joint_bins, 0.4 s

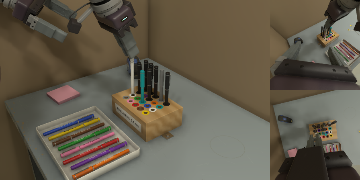R joints -35 38 19 105 82 -14 -50, 458 22 1039, 42 0 -91, -1 -100 0, 9. L joints 30 -16 85 109 118 55 -13, 360 174 1085, 71 -43 -56, -63 -74 -22, 94. Torso joints 879. Camera 95 -524 1304, 49 72 -50, 82 -57 -2

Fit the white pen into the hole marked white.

142 83 173 136 76 130 168 0 128 128 128 128 128 128 128 255 128
